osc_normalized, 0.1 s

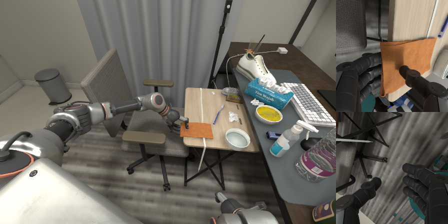R 351 -64 667, 35 21 -91, -55 -74 -38, 36, tips 0 -28 145, 23 26 147, 0 26 147, -23 26 147. L 635 217 654, 24 -59 -77, 28 -71 64, 24, tips 0 21 144, 23 -19 146, 0 -20 146, -23 -20 146. Base. Head 28 45. Camera 122 38 1312, 63 33 -71, 47 -88 0

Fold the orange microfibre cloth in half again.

[0.000, 0.000, 0.000, 0.000, 0.000, 0.000, 0.43, 0.000, 0.000, 0.000, 0.000, 0.000, 0.000, 0.000, 0.000, 0.000, 0.000, 0.000, 0.000, -0.003, 0.012, 0.010, 0.000, 0.000, 0.000, 0.71, 0.000, 0.029, 0.016, 0.000, 0.000, 0.000, 0.000, 0.008, 0.005, 0.000, 0.000, 0.000, 0.000, 0.000, 0.000, 0.000, 0.000]
